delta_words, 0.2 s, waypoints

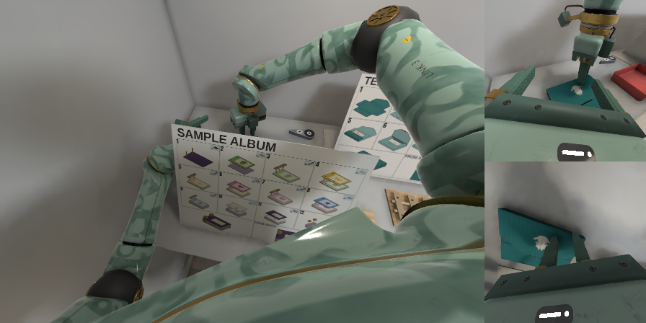R 20 506 438, 1 100 -1, 91 0 41, 28. L -83 444 404, 62 21 76, 74 16 -65, 110. Base. Camera 543, 0 85 53, 100 0 0

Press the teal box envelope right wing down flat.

R left 1 down 1 near 4 cw 9 open 10 L right 0 B500500500
